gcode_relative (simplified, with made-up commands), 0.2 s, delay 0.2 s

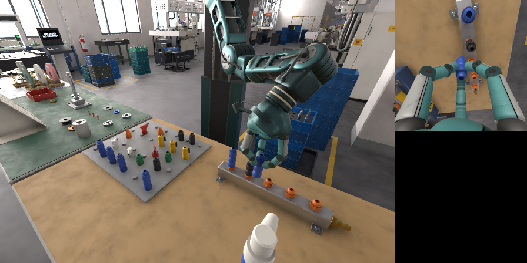R 426 293 134, 0 -1 -100, -62 78 -1, 16, tips 0 -15 152, 14 8 152, -15 9 152. Base. Camera 815 308 438, -76 -38 -52, -45 89 -1

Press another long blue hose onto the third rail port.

G91 G1 X-3.5 Y5.8 Z-1.1 A0.0 B0.1 C0.2 S0.4
M100 (thumb) 0.0 -2.0 1.0
M100 (index) 1.0 0.0 2.0
M100 (middle) -1.0 1.0 2.0
